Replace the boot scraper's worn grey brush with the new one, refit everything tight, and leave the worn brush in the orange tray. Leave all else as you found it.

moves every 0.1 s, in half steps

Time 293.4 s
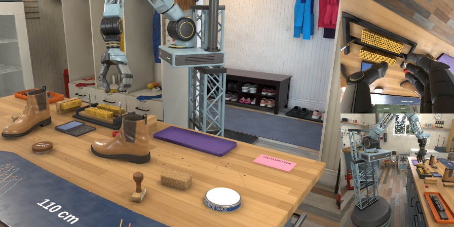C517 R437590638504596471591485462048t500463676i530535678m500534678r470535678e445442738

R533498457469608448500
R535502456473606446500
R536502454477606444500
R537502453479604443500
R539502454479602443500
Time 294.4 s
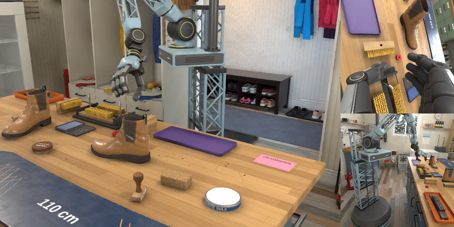C517 R455591613490574434422453459048t500463676i530535678m500534678r470535678e441450731

R537522456488594448500e473560443
R536526454486594450500e478566435
R536528454486594453500e488570427
R535528456488592457500e498570422
R532524462490584464500e506564425
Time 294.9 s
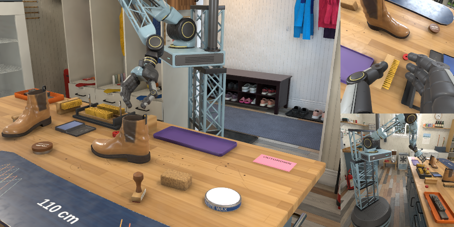C517 R463598602469575442409492540048t500463676i530535678m500534678r470535678e436466714

R527518470493562478500e511550437
R517510481495540490500e515532454
R508504491497520497500e510514477
R501502499499506499500e504504493
hold
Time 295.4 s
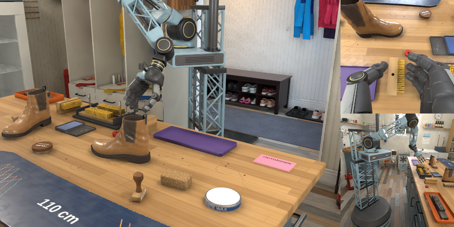C517 R466600599460576449422501562048t500463676i530535678m500534678r470535678e439474704

hold
R500508500t500498500i500503500m500503500r500503500
R500516500500500500500t500494500i500506500m500506500r500506500
R499524501500502500500t500491500i500509500m500509500r500509500
R501526501t500490500i500509500m500510500r500509500
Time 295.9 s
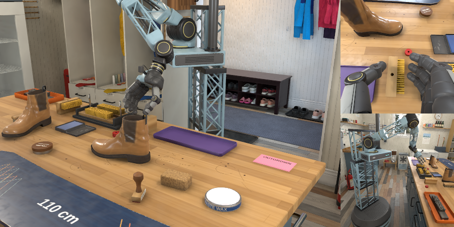C517 R466604599460576449422501562061t500457676i530541678m500541678r470541678e438475703

R501528501i500507500m500507500r500507500
R499530501
R499528501
R500526500
R501526501
